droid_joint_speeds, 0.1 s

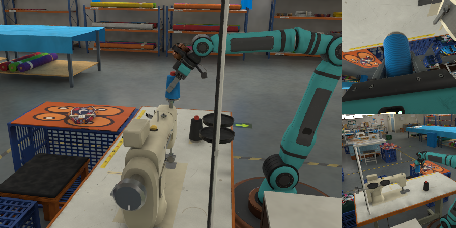R joints 37 -20 115 -4 51 6, 465 -322 263, 43 -39 -82, 66 75 -1, 56. Camera 1287 816 640, -55 -76 -33, -81 58 1

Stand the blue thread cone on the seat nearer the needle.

[-0.42, -0.07, -0.13, 0.02, 0.21, 0.02, 0.58]
